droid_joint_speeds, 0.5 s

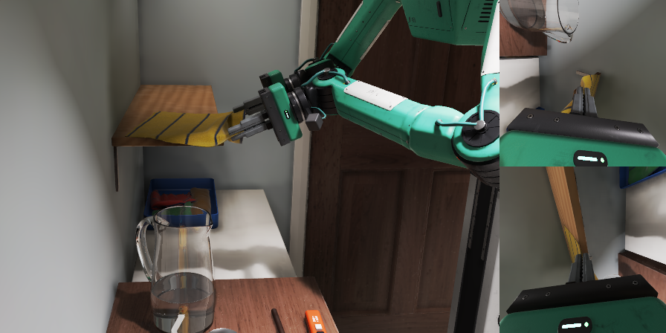R joints 24 28 -69 118 -33 -78 -14, 532 -74 364, 93 0 -38, -38 0 -93, 2. L joints 22 35 -63 118 -28 -71 -15, 556 128 362, 92 0 -40, 40 0 92, 2. Torso joints 937. Base. Camera 639 1175 618, -10 -95 -30, -99 10 2

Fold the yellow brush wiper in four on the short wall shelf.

[0.01, -0.01, 0.01, -0.02, 0.01, 0.02, 0.00, 0.97, 0.00, 0.00, 0.00, 0.00, 0.00, 0.00, 0.00, 0.97, 0.000, 0.000, 0.000, 0.000]
